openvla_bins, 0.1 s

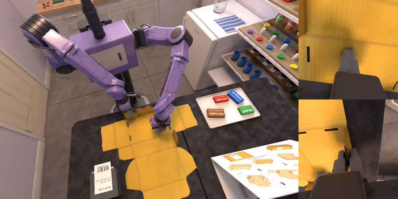R -102 79 787, 26 64 73, -23 -69 69, 11. L 48 171 763, -7 64 77, -96 15 -22, 0. Base. Camera 760, -7 -51 -85

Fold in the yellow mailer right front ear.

127 127 127 128 128 128 16 128 128 128 128 128 128 0 128 128 128
